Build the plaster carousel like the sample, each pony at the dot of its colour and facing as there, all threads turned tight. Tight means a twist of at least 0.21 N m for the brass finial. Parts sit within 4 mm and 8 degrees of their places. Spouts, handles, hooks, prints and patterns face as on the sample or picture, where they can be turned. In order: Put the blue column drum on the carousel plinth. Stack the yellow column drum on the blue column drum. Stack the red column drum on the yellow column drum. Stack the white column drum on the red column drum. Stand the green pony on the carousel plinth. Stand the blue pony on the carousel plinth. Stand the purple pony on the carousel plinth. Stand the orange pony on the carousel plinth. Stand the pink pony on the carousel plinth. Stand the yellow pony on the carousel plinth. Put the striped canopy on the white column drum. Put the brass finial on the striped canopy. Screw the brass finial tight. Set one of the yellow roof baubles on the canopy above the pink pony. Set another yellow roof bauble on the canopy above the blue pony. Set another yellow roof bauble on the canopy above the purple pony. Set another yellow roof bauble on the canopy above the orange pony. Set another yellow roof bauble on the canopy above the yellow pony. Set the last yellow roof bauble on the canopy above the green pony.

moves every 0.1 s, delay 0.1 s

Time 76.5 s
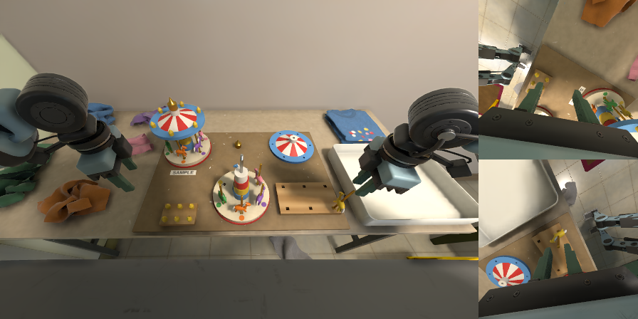C552 R576592302500600500474500403024e637530256 L427589308500600500470500596058e364540265 E500551

R499516499
R499519499
R500517500
R500512500500499500476
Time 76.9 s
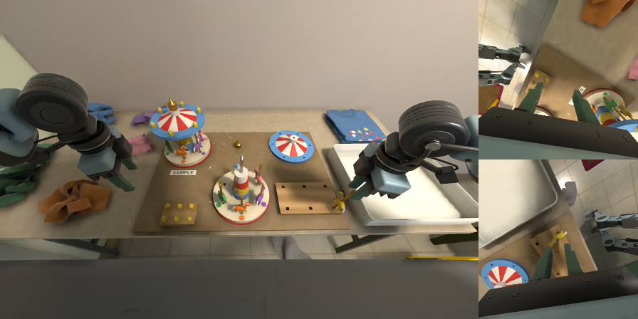C552 R576598302500600500474500403024e637532257 L427589308500600500470500596058e364540265 E500551

R500506500
hold
hold
R500499500
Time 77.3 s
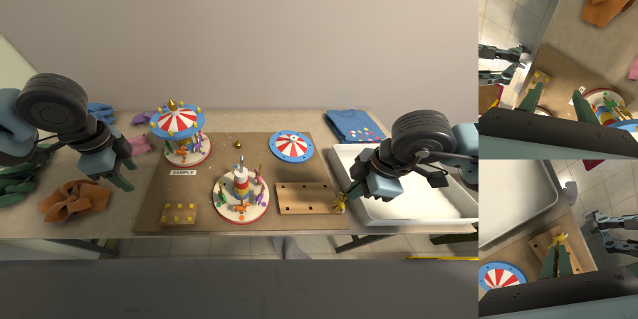C552 R576602302500600500475500403006e637533258 L427589308500600500470500596058e364540265 E500551

R500494500
R500488500
R500484500
R499482500
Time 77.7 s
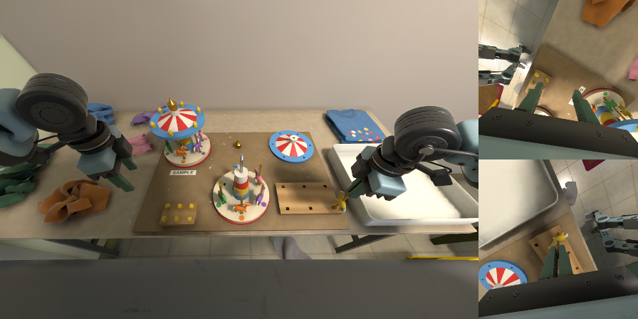C552 R576599302500600500475500403005e637533257 L427589308500600500470500596058e364540265 E500551

R491479503500495500500e496489505
R481477506500489500500e490485516
R467476511500480500500e482480528
R456476515500473500500e472477538
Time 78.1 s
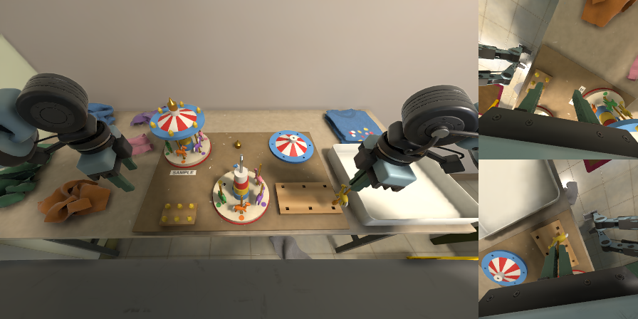C552 R574592303500600500480500402005e635529260 L427589308500600500470500596058e364540265 E500551

R449475518500469501500
R448476518500469501500
R448476518500469501500
R448476518500468501500e455482533
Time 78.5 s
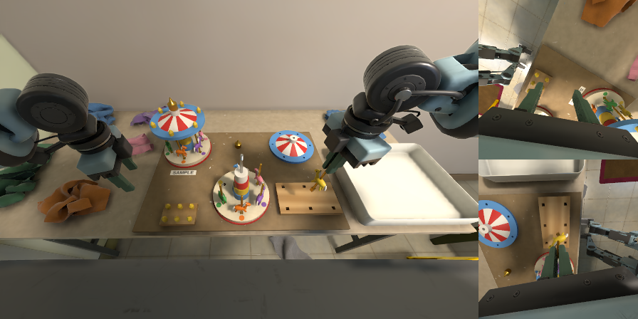C552 R552580311500600500526500403005e621520277 L427589308500600500470500596058e364540265 E500551

R448476517500468500500e453484530
R448476517501468500500e452489527
R448476518500468501500e452491523
R449477518500468501500
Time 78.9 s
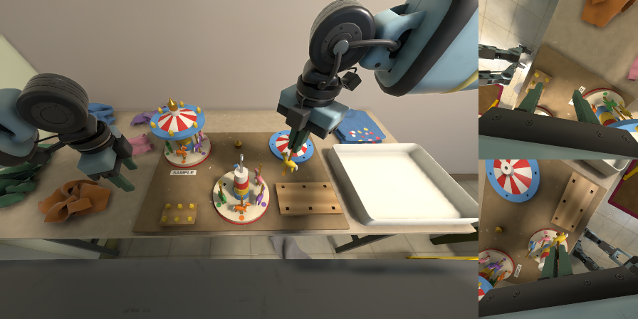C552 R530569319501600500568500426005e601513291 L427589308500600500470500596058e364540265 E500551

R448477518501467501500
R448482516500466501500
R450491514500463501500
R455502511501460501500
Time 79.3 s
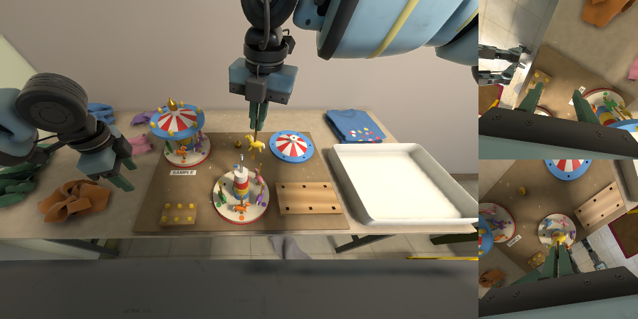C552 R507559326500600499595500467005e578511298 L427589308500600500470500596058e364540265 E500551

R463518505501459501500e465514508
R472532499501459501500e476517507
R482546494501461501500
R490553491501465501500
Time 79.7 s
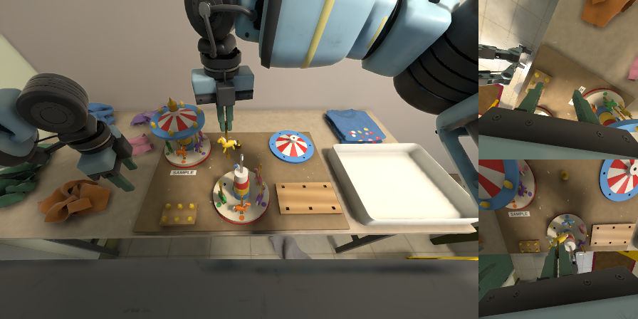C552 R491566329500600500596500527005e562517302 L427589308500600500470500596058e364540265 E500551

R495551490500470500500
R497544491500476500500
R498531494500486500500
R500519497500494501500
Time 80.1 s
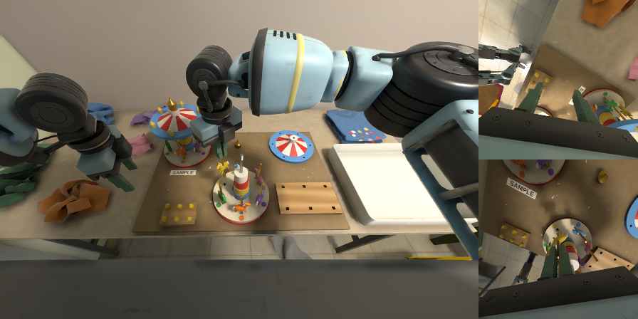C552 R487588325500600500574500567005e561530305 L427589308500600500470500596058e364540265 E500551

R500508499
R501502500500499500500
R500500500
hold
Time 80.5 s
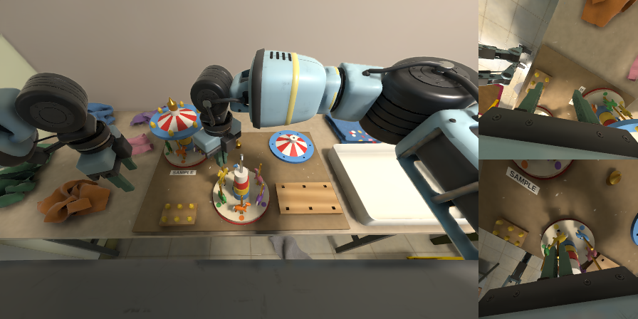C552 R487593324500600500570500571005e561533305 L427589308500600500470500596058e364540265 E500551

hold
R500503501501500500500
R499506501502500500500
R499508501
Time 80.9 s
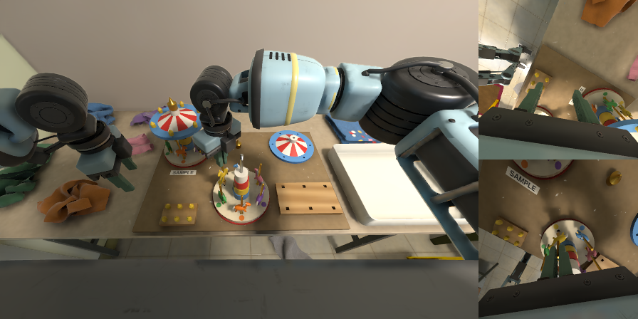C552 R487593325500600500570500572005e561533305 L427589308500600500470500596058e364540265 E500551

R499509500
R500509500
R500509500
R500508500
